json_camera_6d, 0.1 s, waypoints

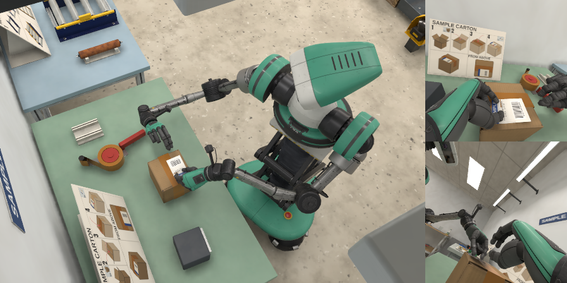R -178 20 1622, 46 88 -14, 16 -23 -96, 10, tips 15 35 124, 24 60 125, 6 60 125, -10 42 59, -22 41 53. L -127 124 1598, -50 -11 86, 76 -53 37, 9, tips 15 -30 124, 15 -64 125, 6 -43 74, -10 -40 66, -21 -39 60. Base. Camera 1577, 5 -51 -86
{"right": {"position": [-0.178, 0.020, 1.622], "rotation": [0.875, -0.415, 0.248, 0.161, -0.234, -0.959], "gripper": 0.010, "thumb": [0.015, 0.035, 0.124], "index": [0.024, 0.060, 0.125], "middle": [0.006, 0.060, 0.125], "ring": [-0.010, 0.042, 0.059], "little": [-0.022, 0.041, 0.053]}, "left": {"position": [-0.127, 0.124, 1.598], "rotation": [-0.412, -0.841, -0.350, 0.763, -0.529, 0.372], "gripper": 0.009, "thumb": [0.015, -0.030, 0.124], "index": [0.015, -0.064, 0.125], "middle": [0.006, -0.043, 0.074], "ring": [-0.010, -0.040, 0.066], "little": [-0.021, -0.039, 0.060]}, "base": [0.000, 0.000, 0.000]}

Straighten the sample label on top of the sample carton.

{"right": {"position": [-0.197, -0.021, 1.619], "rotation": [0.875, -0.417, 0.248, 0.160, -0.233, -0.959], "gripper": 0.013, "thumb": [0.015, 0.033, 0.124], "index": [0.024, 0.060, 0.125], "middle": [0.006, 0.061, 0.125], "ring": [-0.010, 0.041, 0.063], "little": [-0.021, 0.039, 0.057]}, "left": {"position": [-0.137, 0.109, 1.611], "rotation": [-0.421, -0.838, -0.346, 0.760, -0.534, 0.370], "gripper": 0.009, "thumb": [0.012, -0.029, 0.125], "index": [0.015, -0.064, 0.125], "middle": [0.006, -0.043, 0.074], "ring": [-0.009, -0.041, 0.065], "little": [-0.022, -0.039, 0.060]}, "base": [0.000, 0.000, -0.001]}
